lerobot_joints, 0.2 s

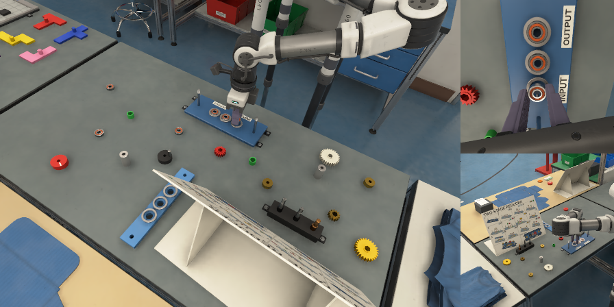R joints -68 97 109 136 99 72 9, 562 14 43, 0 -1 -100, -98 -22 0, 25. Torso joints 671. Base. Camera 1132 273 662, -56 -26 -79, -52 85 9
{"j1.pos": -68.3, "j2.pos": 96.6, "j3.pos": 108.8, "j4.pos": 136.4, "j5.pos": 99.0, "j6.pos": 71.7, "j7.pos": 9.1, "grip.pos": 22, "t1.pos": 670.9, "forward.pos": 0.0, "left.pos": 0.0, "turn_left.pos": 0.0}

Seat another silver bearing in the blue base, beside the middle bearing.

{"j1.pos": -68.4, "j2.pos": 96.3, "j3.pos": 109.5, "j4.pos": 136.4, "j5.pos": 99.7, "j6.pos": 71.4, "j7.pos": 9.0, "grip.pos": 0, "t1.pos": 670.9, "forward.pos": 0.1, "left.pos": 0.0, "turn_left.pos": 0.0}
